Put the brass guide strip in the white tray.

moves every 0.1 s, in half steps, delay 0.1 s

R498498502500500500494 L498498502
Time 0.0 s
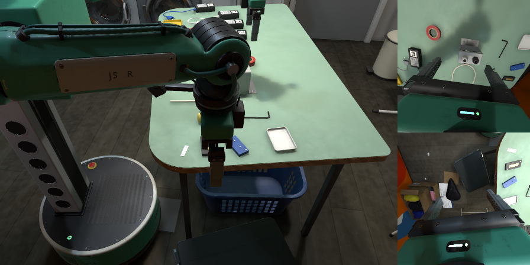C545 R504611337500600501499499600110e414545310 L541623492500600500502500400110e474581557

R484506501500494500500
R460518502500482500493
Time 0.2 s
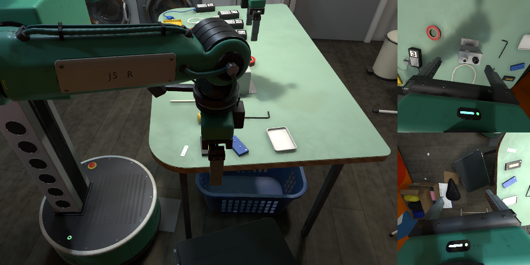C545 R502612337500600501497499600104e414546309 L542623492500600500502500400110e474581556

R438532501500474500500
R420544501500472500494
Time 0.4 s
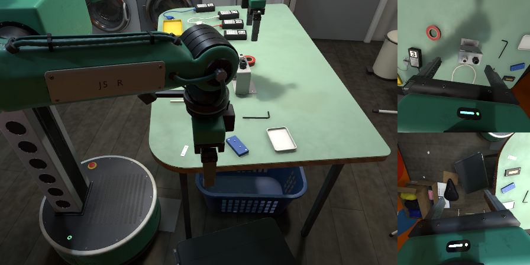C545 R496616337500600501487499599097e408550305 L542623492500600500502500400110e474581556

R412550504500470500500
R412552508498468500493
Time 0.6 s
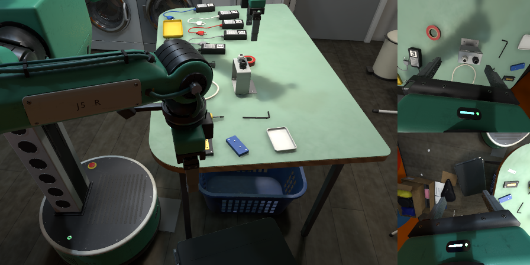C545 R486622337500600501475499597091e401559300 L541623492500600500502500400110e474581556

R423546511498472500500
R441536511500478500500
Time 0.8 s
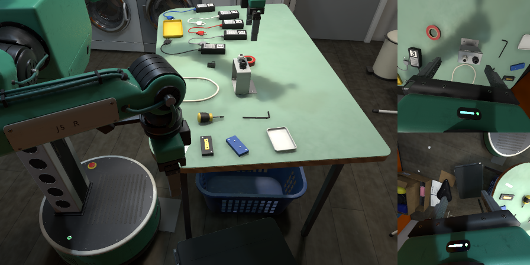C545 R478628339501600501464500593084e395570296 L541623492500600500502500400110e474581556

R451532512500482502500
R453530512500484502494
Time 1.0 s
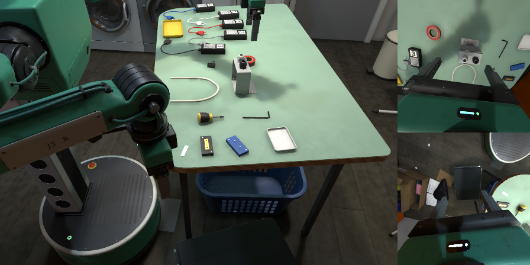C545 R473631340500600501457499590084e392581293 L541623492500600500502500400110e474581556

R455530518498484500500e504668496
R457532524498482500500e504626506
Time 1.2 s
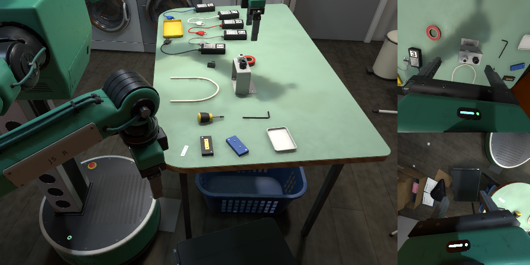C545 R469635343501600501451500587078e392601293 L541623492500600500502500400110e474581556

R457536526500482502493e486558505
R464534540500476502500e488476497
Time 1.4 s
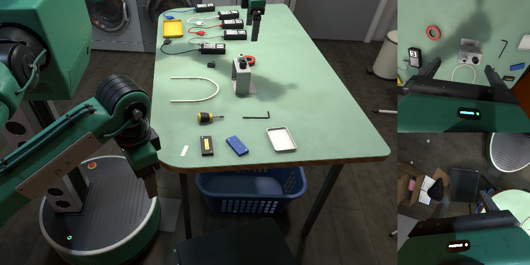C545 R464639345500600501445499584071e391610294 L542623491500600500502500400110e474581556

R477536559498470500494e504394490
R491530562498472500500e524332497
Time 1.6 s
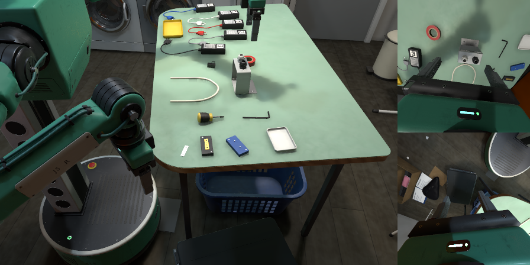C545 R462643352501600500436500577065e391600292 L541623492500600500502500400110e474581556

R506518554500480502500e547318514
R514510547502484500500e559356529
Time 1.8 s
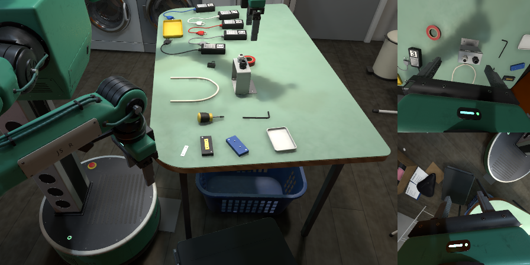C545 R462645356500600499431501572065e393589293 L541623492500600500502500400110e474581556

R516510549502482500493e567400533
R527510561502478500500e590404546
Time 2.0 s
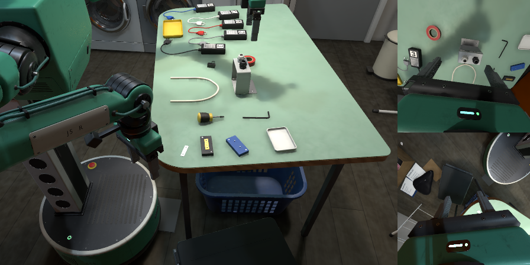C545 R464647362500600499425500567058e403568297 L541623492500600500502500400110e474581556

R545512578502472500494
R558510587502468500500
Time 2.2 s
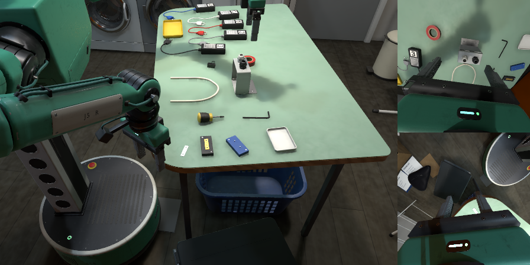C545 R469649370499600499419500558052e415557304 L541623491500600500502500400110e474581556

R564510587502468500493
R566510583502468498500
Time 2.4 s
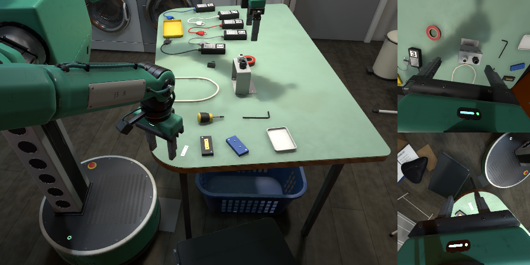C545 R476650379499600499412499548045e429551313 L542623492500600500502500400110e474581556

R567510579502468498494
R567514579502468498500
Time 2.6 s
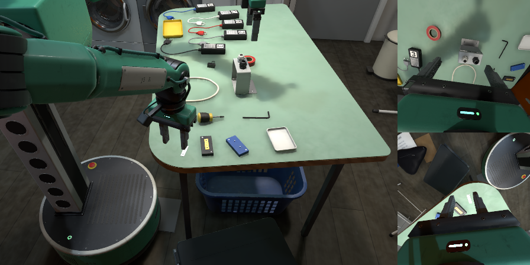C545 R484652388499600499407500536039e440548322 L542623492500600500502500400110e474581556

R569520575502470498493
R565526569502470498500
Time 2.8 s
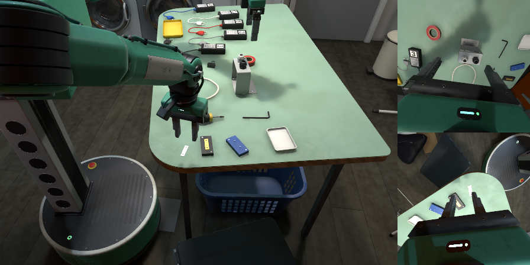C545 R491654396499600499403500525032e450549330 L541623492500600500502500400110e474581556

R557532561502468498500
R542534542502468498500
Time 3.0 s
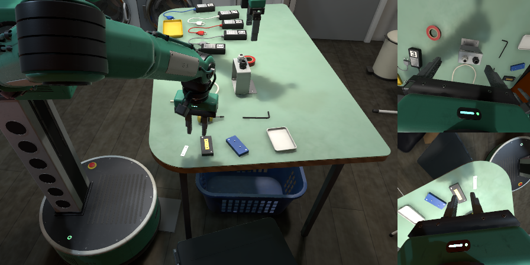C545 R498658402499600499401500513032e457551337 L542623492500600500502500400110e474581556

R527534525502468498500
R511526513502476498500
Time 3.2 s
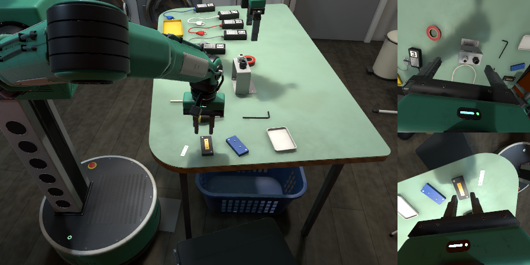C545 R501662405500600500400500500032e461554340 L542623492500600500502500400110e474581557

R504516504500486500500
R502506502500492500500
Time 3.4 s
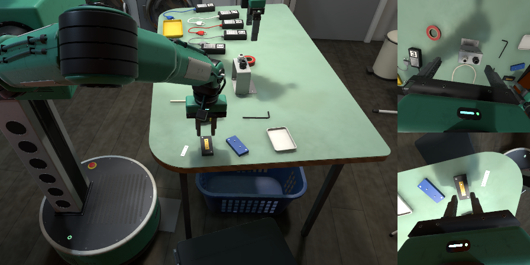C545 R502664406499600500400499494032e462556341 L541623492500600500502500400110e474581557

hold
hold
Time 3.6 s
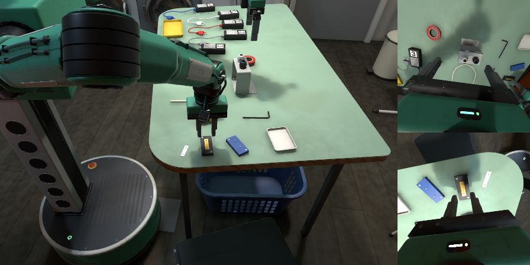C545 R502664406499600500400500493032e462556341 L541623492500600500502500400110e474581557

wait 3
R496498500
hold
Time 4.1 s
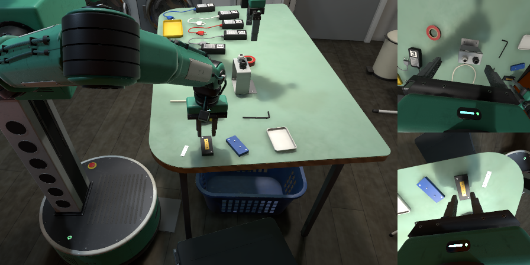C545 R502664406500600500400500493032e462556341 L541623492500600500502500400110e474581557

hold
R477496477e485506473
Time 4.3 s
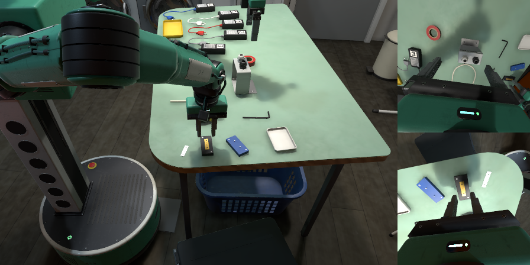C545 R502664406500600500400500493032e462556341 L541623492500600500502500400110e474581556

R454496450
R441496431500500498500
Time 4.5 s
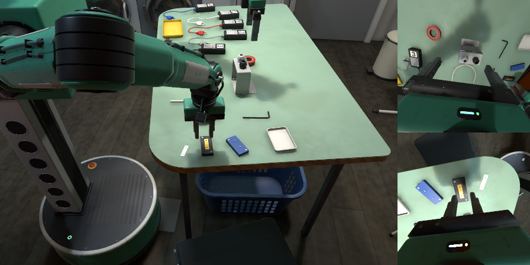C545 R497664401499600500400499493032e458556335 L542623492500600500502500400110e474581557

R435496423
R431498421
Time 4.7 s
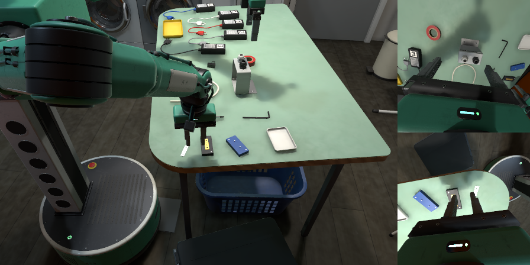C545 R490664392500600500400500493032e450556326 L541623492500600500502500400110e474581557

R431498421
R431498419
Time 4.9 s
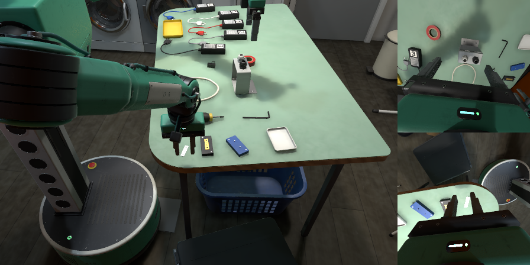C545 R484664386500600501400500493032e446556322 L541623492500600500502500400110e474581557

R431498419
R431498419498500500500
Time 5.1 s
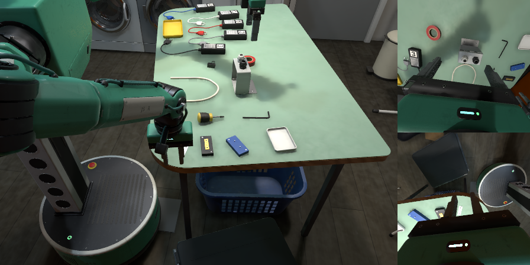C545 R474664374500600501400500493032e429560309 L541623492500600500502500400110e474581556

R433498423e383560433
R447500440e402562450
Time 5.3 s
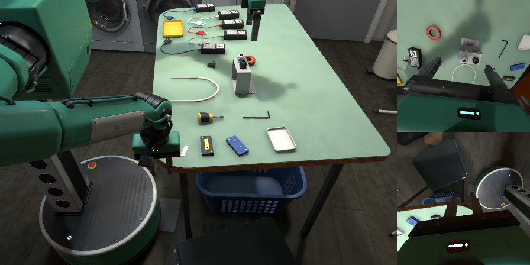C545 R469664368500600501400501493032e422563305 L541623492500600500502500400110e474581556

R464500458e431554469
R473498465496502502500e439558473
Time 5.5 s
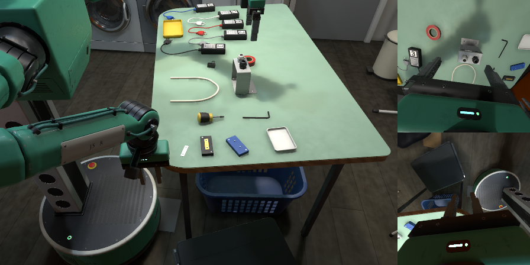C545 R463665362501600501400501493032e409571298 L541623491500600500502500400110e474581556

R473498465e431592475
R469498465498500500500e417638480
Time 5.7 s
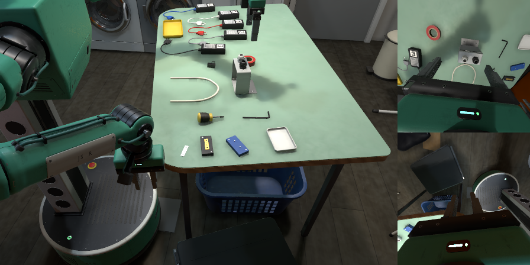C545 R460665358500600501400500493032e397586293 L542623492500600500502500400110e474581556

R467498465
R467500465
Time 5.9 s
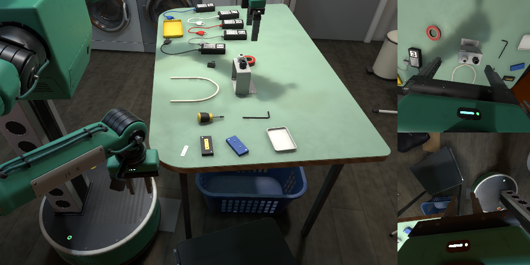C545 R457665354500600501400500492032e386607293 L541623491500600500502500400110e474581556

R467502465e437582515
R467500465496502502500e445548514
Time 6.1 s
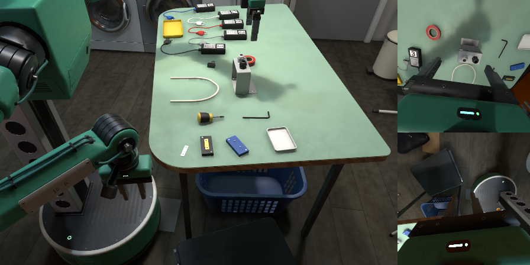C545 R454665351500600501400500492032e379618295 L541623491500600500502500400110e474581556

R466498460e443552520
R458500452e429554527
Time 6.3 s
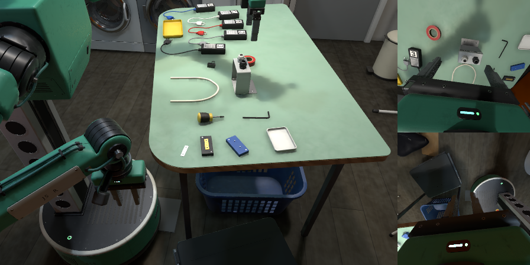C545 R451665348500600501400500493032e375621296 L541623492500600500502500400110e474581556

R460500456e437530521
R477500477e470502507
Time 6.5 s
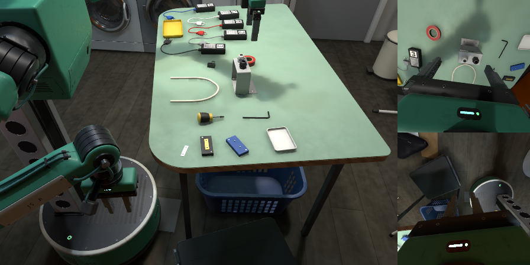C545 R446666341500600501400500493032e364629301 L541623491500600500502500400110e474581556

R494498494
hold
